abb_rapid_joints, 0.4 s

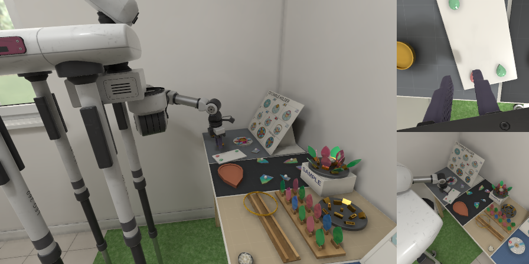R joints -100 96 100 132 99 76 -39, 553 222 71, 11 8 -99, 11 -99 -7, 27. Torso joints 674. Base. Camera 299 -702 546, 14 91 -38, 98 -19 -9
MoveAbsJ [-100.4,96.3,100.0,132.2,99.3,75.5,-39.3], vmax, fine, tool0;
g_MoveTo 27.0;
Set_torso [673.9];
Set_base [0.0,0.0,0.0];

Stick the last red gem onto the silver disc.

MoveAbsJ [-99.0,94.6,102.7,130.3,95.2,77.0,-39.9], vmax, fine, tool0;
